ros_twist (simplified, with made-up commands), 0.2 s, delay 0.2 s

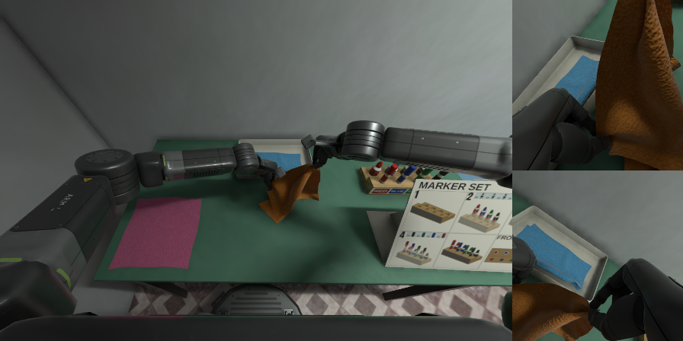R 463 -186 205, 0 7 -100, 100 -1 0, 0, tips 13 40 123, 16 53 124, 7 45 63, -10 43 56, -22 42 51. L 476 -51 68, -17 -9 -98, -85 51 10, 0, tips 18 -42 125, 16 -53 126, 6 -45 63, -10 -43 56, -22 -42 51. Base. Head 0 52. Camera 68 -1 677, 61 0 -79, 0 -100 0

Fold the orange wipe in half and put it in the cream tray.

right_twist: {linear: {x: 0.000, y: 0.000, z: 0.000}, angular: {x: 0.00, y: 0.00, z: 0.00}}
right_gripper: {position: 0.000}
right_thumb: {thumb_x: 0.000, thumb_y: 0.000, thumb_z: 0.000}
right_index: {index_x: 0.000, index_y: 0.000, index_z: 0.000}
right_middle: {middle_x: 0.000, middle_y: 0.000, middle_z: 0.000}
right_ring: {ring_x: 0.000, ring_y: 0.000, ring_z: 0.000}
right_little: {little_x: 0.000, little_y: 0.000, little_z: 0.000}
left_twist: {linear: {x: -0.004, y: 0.027, z: 0.028}, angular: {x: -0.04, y: 0.00, z: 0.16}}
left_gripper: {position: 0.000}
left_thumb: {thumb_x: 0.000, thumb_y: 0.000, thumb_z: 0.000}
left_index: {index_x: 0.000, index_y: 0.000, index_z: 0.000}
left_middle: {middle_x: 0.000, middle_y: 0.000, middle_z: 0.000}
left_ring: {ring_x: 0.000, ring_y: 0.000, ring_z: 0.000}
left_little: {little_x: 0.000, little_y: 0.000, little_z: 0.000}
cmd_vel: {linear: {x: 0.000, y: 0.000}, angular: {z: 0.00}}
head: {pan: 0.00, tilt: 0.00}
